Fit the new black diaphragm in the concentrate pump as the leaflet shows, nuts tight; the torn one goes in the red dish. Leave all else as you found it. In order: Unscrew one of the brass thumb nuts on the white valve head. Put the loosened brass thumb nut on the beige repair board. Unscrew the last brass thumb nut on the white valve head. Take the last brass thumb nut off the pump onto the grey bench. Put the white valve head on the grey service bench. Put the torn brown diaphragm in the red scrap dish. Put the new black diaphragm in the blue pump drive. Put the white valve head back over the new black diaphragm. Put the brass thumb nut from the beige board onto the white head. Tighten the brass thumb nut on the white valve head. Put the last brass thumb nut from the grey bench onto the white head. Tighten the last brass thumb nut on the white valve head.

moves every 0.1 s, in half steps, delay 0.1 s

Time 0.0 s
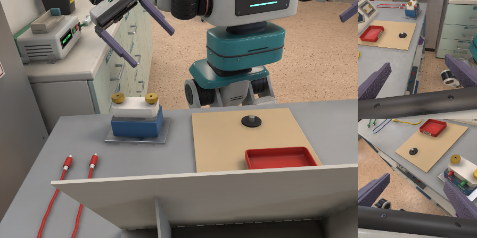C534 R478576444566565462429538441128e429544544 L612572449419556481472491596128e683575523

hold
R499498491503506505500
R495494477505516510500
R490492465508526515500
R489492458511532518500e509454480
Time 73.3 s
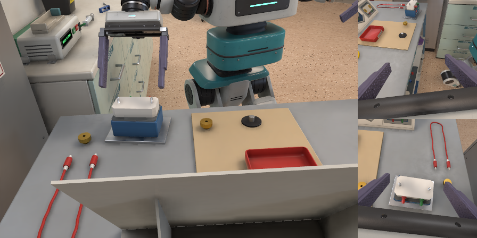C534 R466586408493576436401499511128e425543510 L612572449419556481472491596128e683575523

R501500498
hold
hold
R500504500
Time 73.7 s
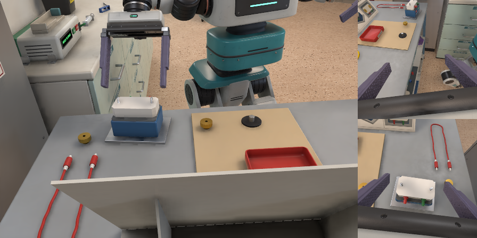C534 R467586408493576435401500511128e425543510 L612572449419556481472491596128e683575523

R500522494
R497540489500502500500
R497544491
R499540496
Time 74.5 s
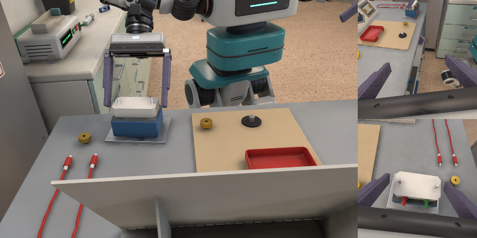C534 R467598406492576435401500512128e425544508 L612572449419556481472491596128e683575523

hold
hold
R500500500500500500468
hold
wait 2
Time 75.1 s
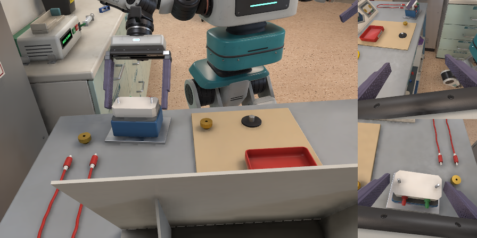C534 R467599406493576435401500511117e425544508 L612572449419556481472491596128e683575523

hold
hold
R500494500
R500486500
R500472500
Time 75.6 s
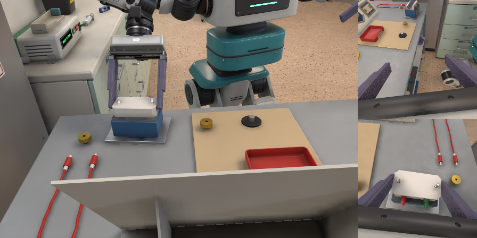C534 R467599406493576435401500511106e425544508 L612572449419556481472491596128e683575523

R500464500
R502456501
R502450501
R503452491500498500500
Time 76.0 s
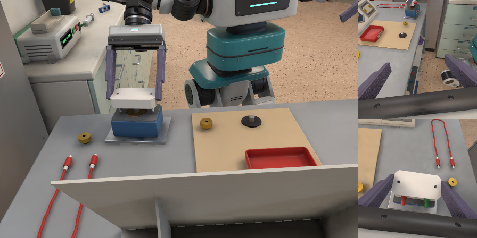C534 R466592406493576436401500512106e425544508 L612572449419556481472491596128e683575523

R508458471500492500500
R513472443500486500500
R519486416499482496500
R523498400498482493500
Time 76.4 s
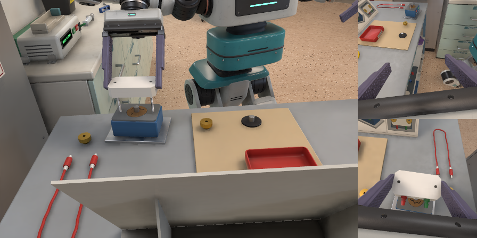C534 R468583400497577436400500505106e425549500 L612572449419556481472491596128e683575523

R521504397498482493500e546626380
R523520406497482495500
R521546425496482501500
R513576449496484505500
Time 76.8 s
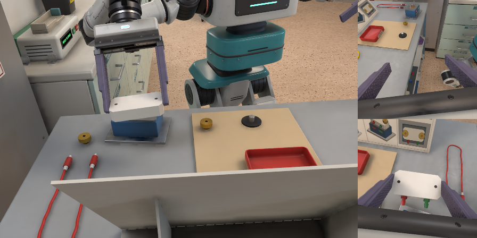C534 R473585378511577437401506490106e433573476 L612572449419556481472491596128e683575523

R506594477496488505500
R502592494496492505500
R499576502496494505500
R499556502498496506500
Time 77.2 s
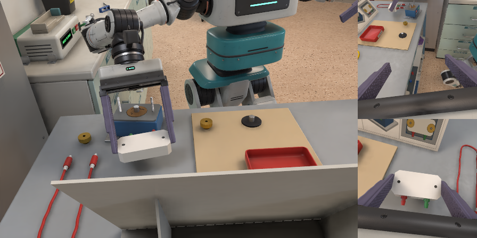C534 R475604371514576437402503481106e433576478 L612572449419556481472491596128e683575523

R499538502
R499522502500500500522
R499508502
hold
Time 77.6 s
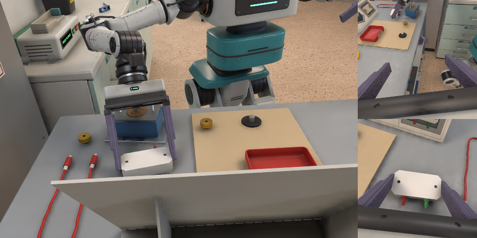C534 R475614371514576436402500479106e431576480 L612572449419556481472491596128e683575523

hold
hold
hold
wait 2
R501484498
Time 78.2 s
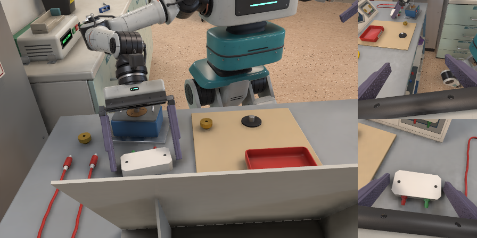C534 R475614372514576436402500479128e431576480 L612572449419556481472491596128e683575523

R501466498
R500450500501504498500
R500440500502506494500
R500424500503508492500
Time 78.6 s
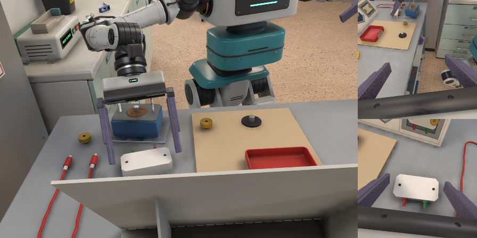C534 R475607371514576436402501480128e432576479 L612572449419556481472491596128e683575523

R499410502503512491500
R497408509503516492500
R494418523502518494460
R487448553500522500460
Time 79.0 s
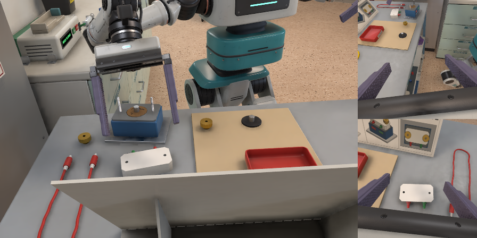C534 R475588372513576436401508489128e436576472 L612572449419556481472491596128e683575523

R479480582500526506460
R475496595499528510460
R475498595499528510460
R479502594501526509460
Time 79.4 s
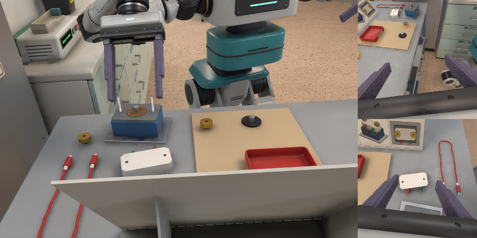C534 R471581388498575434400504509079e429567482 L612572449419556481472491596128e683575523

R481508589499526508470e484422575
R487524559499520504500
R494534525501510498500
R497526508
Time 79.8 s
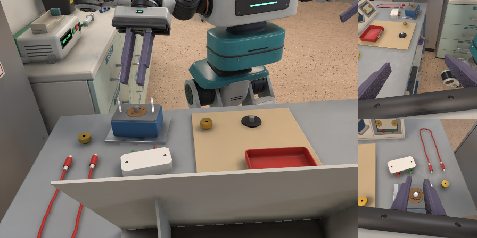C534 R467583406481573435404499527028e425550498 L612572449419556481472491596128e683575523

R499510502
hold
hold
R503522499
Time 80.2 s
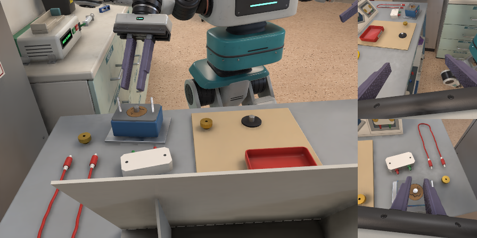C534 R466586407481574436404500528028e425548500 L612572449419556481472491596128e683575523

R503540499
R500542500
R499538502
R500536500
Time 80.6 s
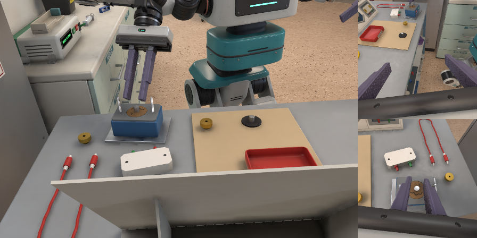C534 R467594407481574436404500528028e425548501 L612572449419556481472491596128e683575523

R502530501
R502516501
hold
hold
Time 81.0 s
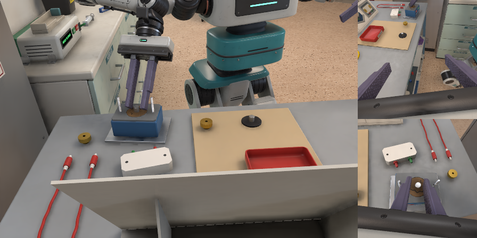C534 R467599407481574436404500528028e425547501 L612572449419556481472491596128e683575523

R500500500500500500472
hold
hold
hold
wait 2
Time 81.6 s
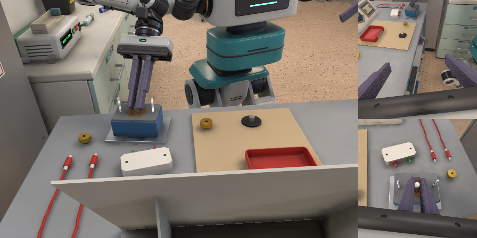C534 R466599407480574436404500529012e425547501 L612572449419556481472491596128e683575523

R503500499
R503490499501500498500
R503480499
R504462499
R502450501
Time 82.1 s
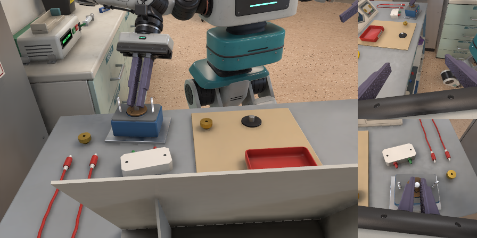C534 R467597407481575436404500529012e425547501 L612572449419556481472491596128e683575523

R500442500501498503500
R504442495501494504500
R524460485501492504500
R542480476501490503500
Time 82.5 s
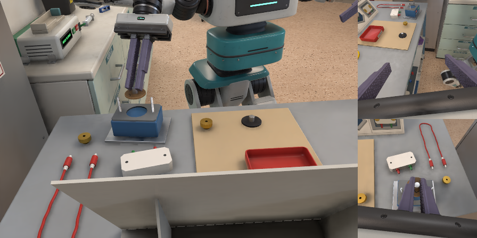C534 R467585406482575436404499526012e425550498 L612572449419556481472491596128e683575523

R548492470501490498500e538618392
R561496463501490498500e559592393
R580496457500486500500e564556403
R592498450500482500500e563522418
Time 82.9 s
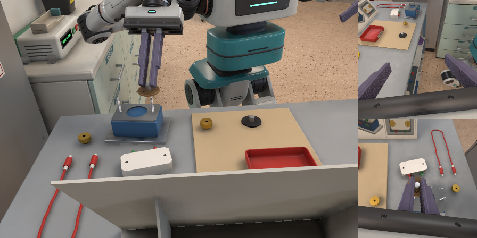C534 R478582400487576436402499518012e433571476 L612572449419556481472491596128e683575523

R593500449501482498500e556508434
R590500450499482497500e552498445
R590500450499482497500e552502452
R590500450499482497500
